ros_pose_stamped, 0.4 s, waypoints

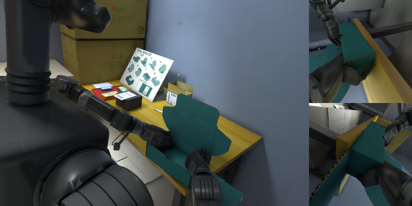R 531 -169 52, 95 -10 -31, 9 100 -3, 0, tips 14 43 123, 22 55 126, 6 53 126, -11 43 119, -28 49 109. L 526 32 34, 83 4 -55, -2 100 4, 7, tips 20 -34 124, 20 -55 123, 4 -58 123, -12 -55 121, -28 -58 109. Base. Camera -44 -362 549, 70 57 -43, 67 -74 10
right_pose: {position: {x: 0.5311, y: -0.1689, z: 0.0516}, orientation: {x: 0.027, y: 0.808, z: -0.039, w: 0.588}}
right_gripper: {position: 0.0000}
right_thumb: {thumb_x: 0.0144, thumb_y: 0.0425, thumb_z: 0.1226}
right_index: {index_x: 0.0219, index_y: 0.0546, index_z: 0.1257}
right_middle: {middle_x: 0.0061, middle_y: 0.0532, middle_z: 0.1259}
right_ring: {ring_x: -0.0112, ring_y: 0.0431, ring_z: 0.1195}
right_little: {little_x: -0.0278, little_y: 0.0495, little_z: 0.1094}
left_pose: {position: {x: 0.5261, y: 0.0324, z: 0.0337}, orientation: {x: 0.002, y: 0.880, z: 0.021, w: 0.474}}
left_gripper: {position: 0.0073}
left_thumb: {thumb_x: 0.0200, thumb_y: -0.0338, thumb_z: 0.1241}
left_index: {index_x: 0.0204, index_y: -0.0547, index_z: 0.1235}
left_middle: {middle_x: 0.0040, middle_y: -0.0575, middle_z: 0.1233}
left_ring: {ring_x: -0.0125, ring_y: -0.0554, ring_z: 0.1206}
left_little: {little_x: -0.0279, little_y: -0.0575, little_z: 0.1093}
base: {forward: 0.0000, left: 0.0000, turn_left: 0.000}

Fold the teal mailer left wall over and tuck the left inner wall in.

right_pose: {position: {x: 0.5321, y: -0.1685, z: 0.0416}, orientation: {x: 0.024, y: 0.804, z: -0.040, w: 0.593}}
right_thumb: {thumb_x: 0.0199, thumb_y: 0.0757, thumb_z: 0.1027}
right_index: {index_x: 0.0191, index_y: 0.0327, index_z: 0.1147}
right_middle: {middle_x: 0.0046, middle_y: 0.0421, middle_z: 0.1195}
right_ring: {ring_x: -0.0112, ring_y: 0.0430, ring_z: 0.1195}
right_little: {little_x: -0.0276, little_y: 0.0503, little_z: 0.1094}
left_pose: {position: {x: 0.5240, y: 0.0289, z: 0.0243}, orientation: {x: 0.010, y: 0.922, z: 0.016, w: 0.388}}
left_gripper: {position: 0.0128}
left_thumb: {thumb_x: 0.0205, thumb_y: -0.0308, thumb_z: 0.1236}
left_index: {index_x: 0.0204, index_y: -0.0580, index_z: 0.1236}
left_middle: {middle_x: 0.0040, middle_y: -0.0607, middle_z: 0.1233}
left_ring: {ring_x: -0.0125, ring_y: -0.0584, ring_z: 0.1205}
left_little: {little_x: -0.0279, little_y: -0.0607, little_z: 0.1093}
base: {forward: 0.0000, left: -0.0001, turn_left: 0.000}
